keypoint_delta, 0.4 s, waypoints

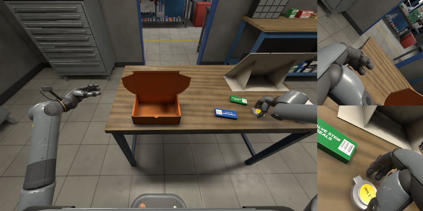R 610 569 459, 1 100 0, 44 0 90, 74, tips 17 1 123, 28 91 125, 6 92 124, -17 92 121. L -308 401 453, 88 15 44, 47 -31 -83, 72, tips 16 -3 124, 28 -91 125, 6 -91 125, -17 -91 121. Base. Head 0 49. Camera 1391, 0 75 66, 100 0 0

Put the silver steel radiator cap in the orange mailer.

R500505500499500495503500503t500499500i500500500m500501501r500500500 L500500500502499496498502504t500499500i500500500m500499500r500500500 B500500500
